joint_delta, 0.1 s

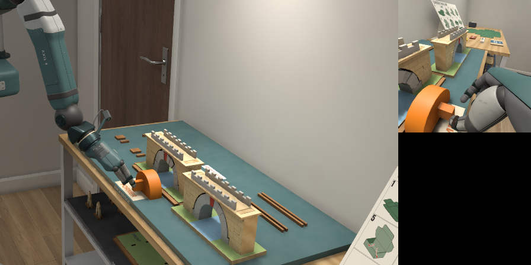R joints -35 56 107 -33 50, 539 383 66, 2 58 -81, 100 -4 0, 17, tips 16 24 124, 16 68 125, 6 43 74. Torso joints 731. Base. Camera 1804 -208 732, -79 50 -35, 51 86 7

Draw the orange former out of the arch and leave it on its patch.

R499502497500501504t499497501i499503501m500500501 B500500500
